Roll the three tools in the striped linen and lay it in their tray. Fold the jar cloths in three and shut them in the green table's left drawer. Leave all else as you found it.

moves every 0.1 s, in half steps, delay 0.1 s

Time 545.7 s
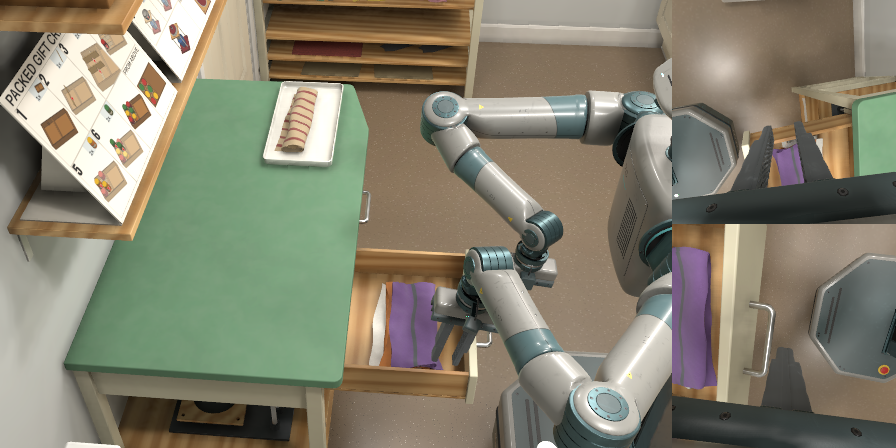C544 R599868552486599501599514492000e563778618 L555826489479598501403479508030e598758409

R496552502 L515488483
R496538502 L511490487
R498520500
hold
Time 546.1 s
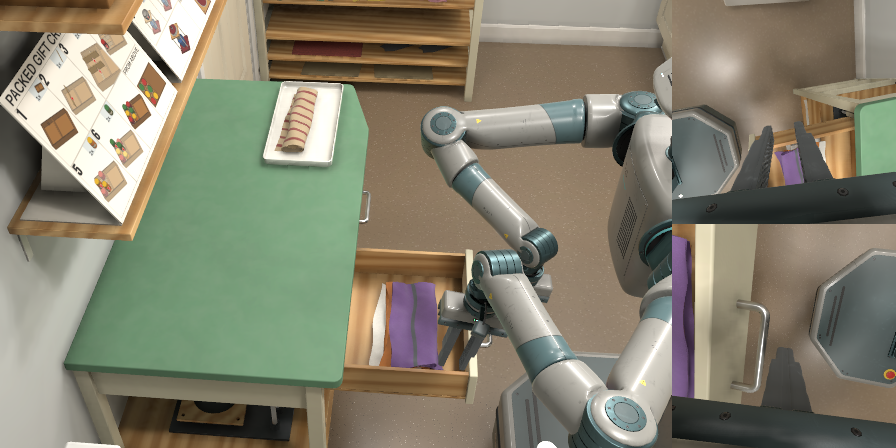C544 R598879551486599501599514492000e564786618 L557824485479598501403479508030e602759406

hold
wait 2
R498498502
R494498502
R486498503
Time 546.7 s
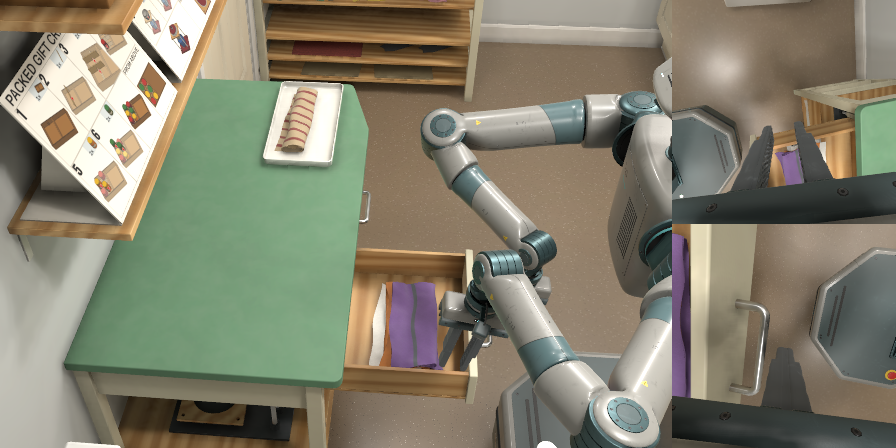C544 R597880551486599501599514492000e564787618 L558824485480598501402479508030e603759405

R480498504e501488508
R474500504e499482512
R470500504e499484516
R464498505e501488518
